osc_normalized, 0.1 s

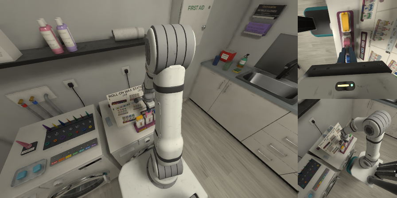R 415 -102 188, 1 0 -100, 100 2 1, 11. Base. Camera -4 112 787, 62 -32 -71, -46 -89 0

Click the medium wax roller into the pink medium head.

[0.000, 0.000, -0.027, 0.000, 0.000, 0.000, 1.00, 0.000, 0.000, 0.000]
